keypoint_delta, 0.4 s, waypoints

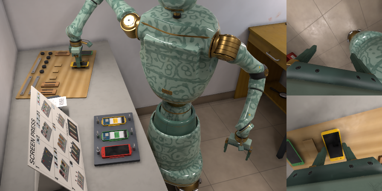R -391 903 1488, 0 100 0, 3 0 -100, 51. L 514 1216 1037, 0 100 -1, -87 0 49, 110. Base. Camera 1744, 0 61 79, 100 0 0

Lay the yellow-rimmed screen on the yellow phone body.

R508453452499500496500500505 L500500500 B500500500
